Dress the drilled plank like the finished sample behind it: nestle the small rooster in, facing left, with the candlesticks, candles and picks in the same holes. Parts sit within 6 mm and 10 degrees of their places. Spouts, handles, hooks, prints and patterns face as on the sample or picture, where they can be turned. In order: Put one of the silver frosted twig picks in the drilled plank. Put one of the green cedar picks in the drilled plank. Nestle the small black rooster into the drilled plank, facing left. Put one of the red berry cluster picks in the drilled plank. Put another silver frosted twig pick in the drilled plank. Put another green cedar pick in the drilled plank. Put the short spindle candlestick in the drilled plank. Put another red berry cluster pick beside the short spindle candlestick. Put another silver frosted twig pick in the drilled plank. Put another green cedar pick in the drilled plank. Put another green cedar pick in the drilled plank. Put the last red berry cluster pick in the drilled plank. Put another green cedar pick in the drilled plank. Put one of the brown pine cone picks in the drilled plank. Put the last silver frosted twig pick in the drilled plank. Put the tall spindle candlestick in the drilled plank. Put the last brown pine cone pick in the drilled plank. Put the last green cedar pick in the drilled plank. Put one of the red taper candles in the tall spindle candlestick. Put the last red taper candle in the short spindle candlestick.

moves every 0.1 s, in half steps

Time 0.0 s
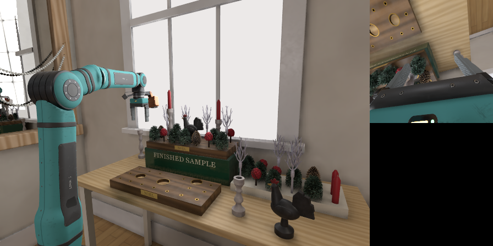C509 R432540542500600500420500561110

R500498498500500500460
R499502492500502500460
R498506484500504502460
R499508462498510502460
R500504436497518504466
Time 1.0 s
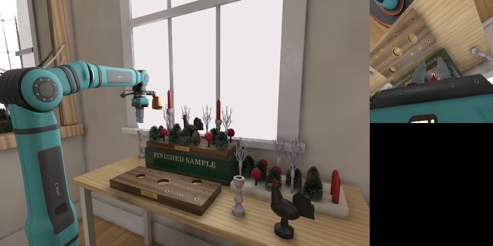C509 R438539515495600498444499583030

R576472399500542500500
R587472406500542498500
R594474411501540496500
R599476418499540494500
R605476425499538494500
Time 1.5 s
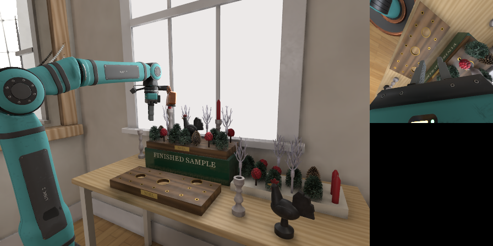C509 R458533496496600500473499596030

R608478429499538494500
R612478434501536496500
R615480436501534496500
R619482439499534496500
R619484441499534496500
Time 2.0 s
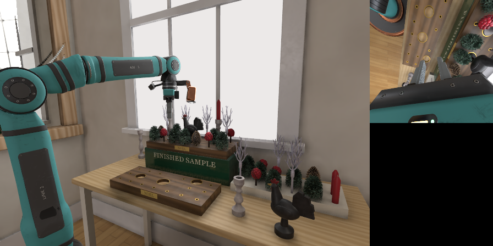C509 R483529482498600501501499600030

R620486443499534496500
R620486447498532498500
R622488447498532498500
R624488450498532500500
R624490450500532502500
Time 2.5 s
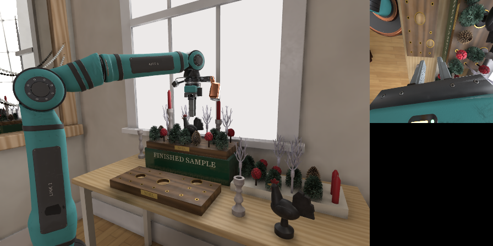C509 R509527470499600501526500597030

R623492452501530504500
R623494452501530504500
R621496453501530506500
R621498453503532508500
R621500453505530511500
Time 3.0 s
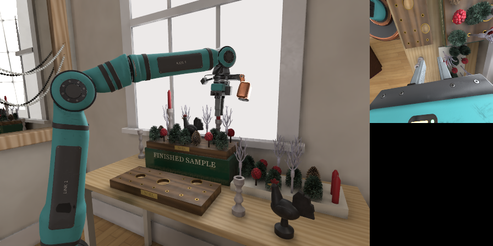C509 R537526460494600504548500588030

R619502453507530511500
R617504455508530513500
R615506455510530513500
R617510455514530516500
R615514453516532516500
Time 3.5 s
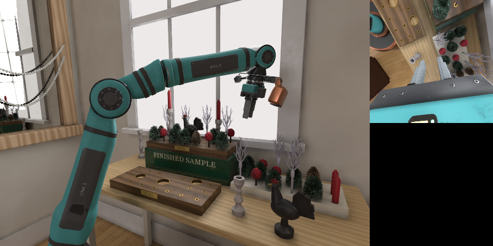C509 R564528450484598514567500574030

R613518452520532519500
R611522452522530519500
R607528453525530521500
R603536453527528522500
R597546454530528520500
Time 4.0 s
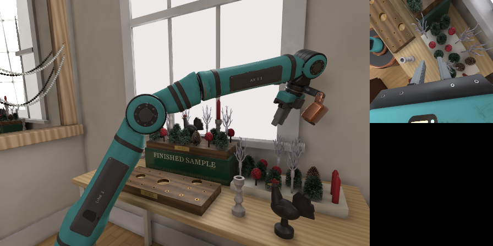C509 R589534440475590536582500557030

R591554455532526518500
R582568458532526518500
R576582459530524516500
R563598464526518514500
R548608470521514509500
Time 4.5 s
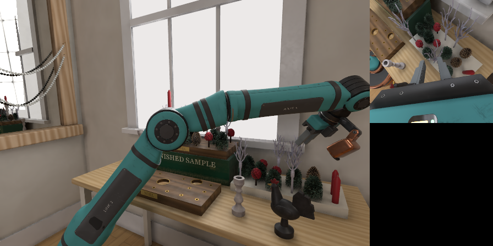C509 R606552431473576559591500542030

R531610482515510506500
R516602488
R505582495
R498556498
R498530500
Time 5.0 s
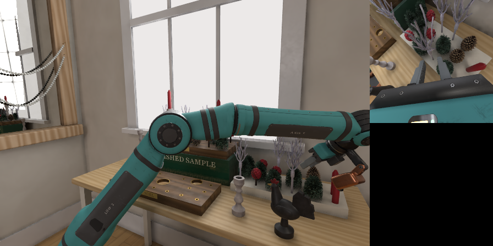C509 R610572429473572564592500538030

R498512500
R498502500500500500500
hold
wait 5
R496494499
R494492499
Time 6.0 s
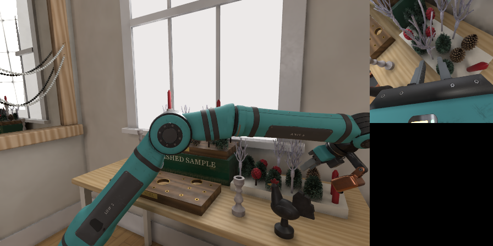C509 R610573429473572564592500538030

hold
hold
hold
R494502503
R489510509
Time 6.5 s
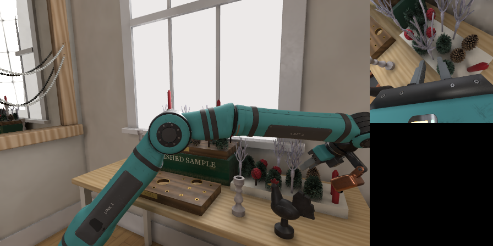C509 R609573429473572564592500538030

R483522520
R480532530
R479540538
R479542540
R481538536
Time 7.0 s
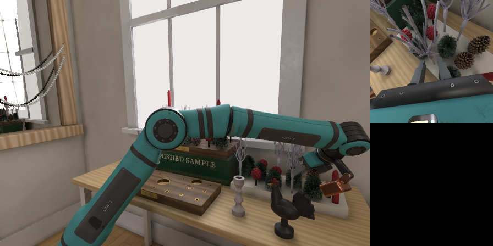C509 R605581436473572564592500539030

R484532530
R489524525
R489516519
R493508509
R496502503
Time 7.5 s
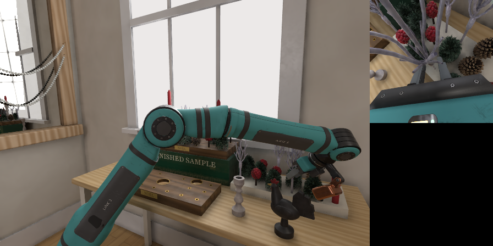C509 R603586441473572564592500539030

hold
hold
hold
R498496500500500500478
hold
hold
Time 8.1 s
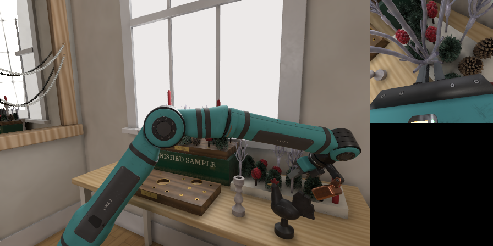C509 R603586441473572564592501538012

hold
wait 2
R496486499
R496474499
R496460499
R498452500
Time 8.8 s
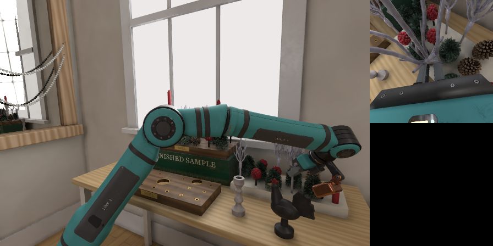C509 R603583441473572564592501538013

R498440500
R496426499
R486408500
R472394500
R443394503
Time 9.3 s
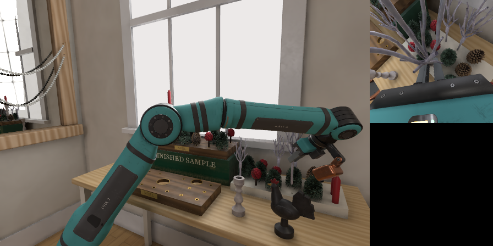C509 R602567441473572564592501538012

R414404507
R392424512
R379440514
R373458518
R368470519
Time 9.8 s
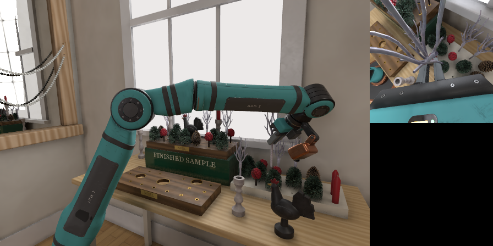C509 R580551443473572564592500538012

R366478525
R365484527
R367490531
R369496533
R370500537
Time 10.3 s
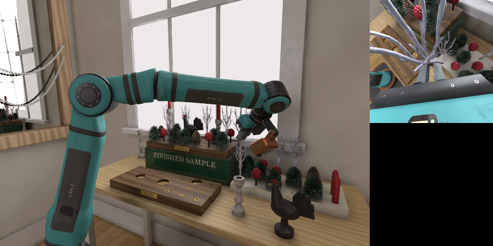C509 R550548449473572564592500538012

R372504542
R371506544
R373510546
R374512550
R376516552
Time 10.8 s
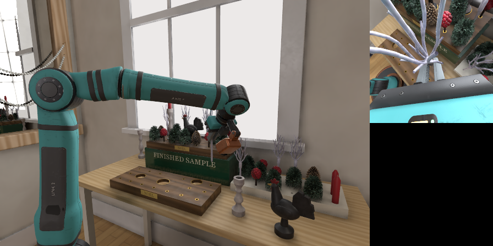C509 R522551459473572564592500538012

R378518557
R379520559
R383522561
R385526564
R387528566
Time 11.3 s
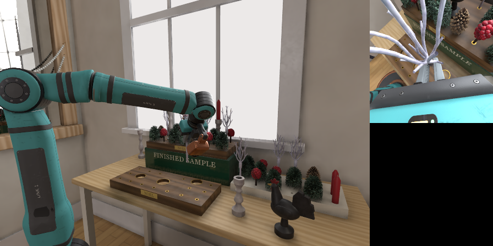C509 R496556473473572564592501538012

R388532570
R392534571
R396540573
R404544570
R413548565
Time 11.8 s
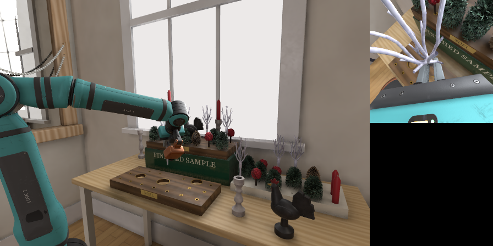C509 R473565488473572564592500539012

R437550548
R458550531
R480542516
R491532507
R498518502
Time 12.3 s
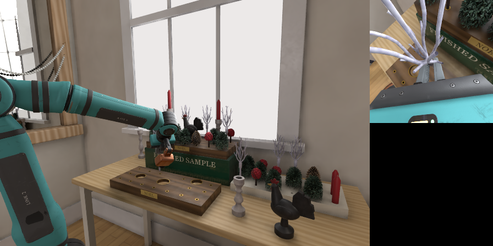C509 R463575496473572564592501538012

hold
R500500498
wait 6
R500498498
hold
hold
hold
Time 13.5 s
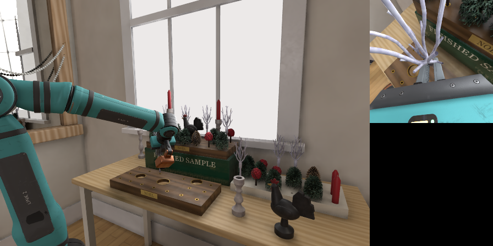C509 R464576496473572564592500538012

R498500498
R498502498
R500506498
R500506498
R500508500
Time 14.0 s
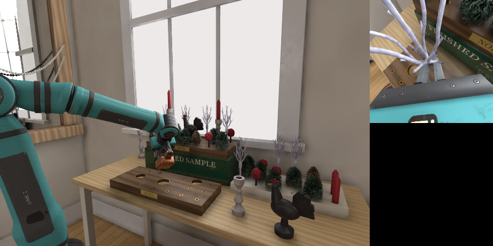C509 R464578495473572564592500539012

R498508500
R498510500
R498512498
R498512498
R498512498
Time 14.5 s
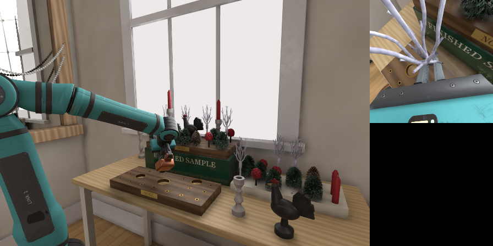C509 R464580496473572564592500538012

R498512498
R498512498
R498510500
R498510500
R498512500
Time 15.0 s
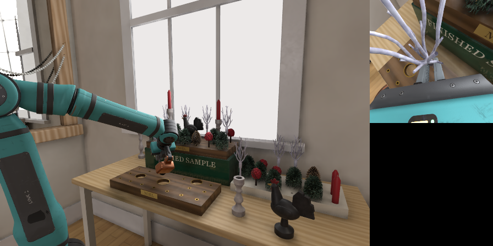C509 R464583496473572564592500539012

R498512500500500498500
R496510501498500498500
R494508501
hold
R496502499500500500500
